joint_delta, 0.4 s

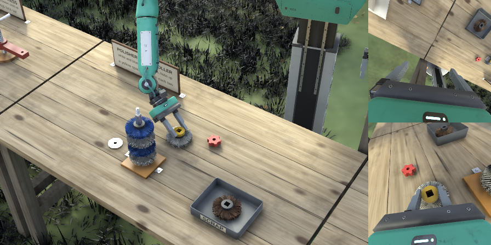R joints 11 68 -62 83 -22 33 -123, 425 -410 44, 37 70 -61, 88 -47 0, 42. L joints 96 57 -84 122 99 -98 66, 475 249 486, 0 0 -100, 0 -100 0, 110. Torso joints 854. Camera 1862 149 1518, -69 -26 -68, -32 95 -3

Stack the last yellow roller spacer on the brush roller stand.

R515549500559493488543490
